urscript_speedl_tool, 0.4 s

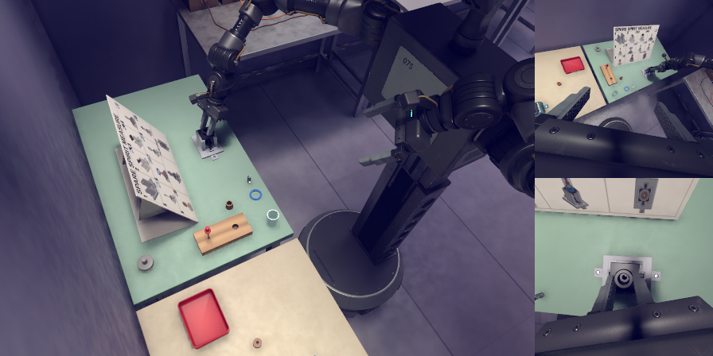R -164 1074 955, -27 93 -25, -68 0 74, 29. L 244 584 518, -64 73 23, 17 -16 97, 110. Base. Camera 1162, 5 82 57, 100 -6 0

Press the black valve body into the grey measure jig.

speedl(in_tool([-0.008, 0.001, 0.021, 0.00, 0.00, 0.00]), a=5) # right
rq_move(254) # right
speedl(in_tool([0.000, 0.000, 0.000, 0.00, 0.00, 0.00]), a=5) # left
rq_move(0) # left
set_base([0.000, 0.000, 0.000])
